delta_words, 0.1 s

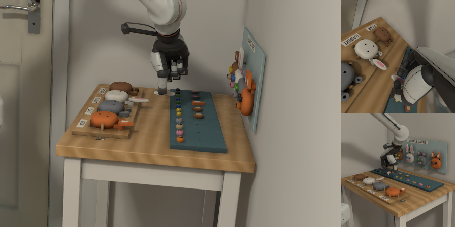R 11 410 1619, 11 99 -5, 2 4 100, 6, tips 25 47 155, 26 85 157, 9 63 92, -15 60 82, -31 59 74. Base. Camera 460, 2 28 96, 100 -8 0

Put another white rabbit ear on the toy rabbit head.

R left 39 down 1 away 37 tipaway 0 close 6t500504499i501496498m500500500r500500500l501500500 B500500500
